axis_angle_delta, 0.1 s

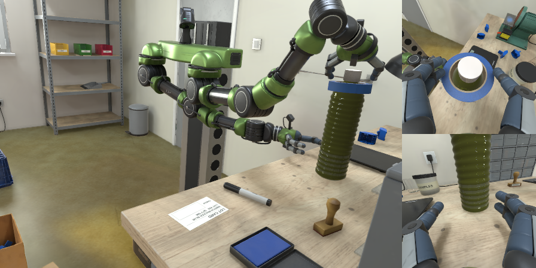R -6 722 213, 18 98 3, 98 -18 0, 96, tips 0 -57 145, 12 56 146, -12 56 146. L 32 815 470, -74 -31 -60, -39 92 0, 91, tips 0 54 146, 12 -55 147, -12 -52 147. Camera 889 1208 550, -60 -73 -32, -78 62 6

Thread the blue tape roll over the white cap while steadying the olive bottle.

right position: 0.0 0.0 0.0; gripper: 9.6; thumb: 0.0 0.0 0.0; index: 0.0 0.0 0.0; middle: 0.0 0.0 0.0
left position: 0.0 0.0 0.0; gripper: 7.1; thumb: 0.0 -1.1 0.0; index: 0.0 1.0 0.0; middle: 0.0 1.2 0.0
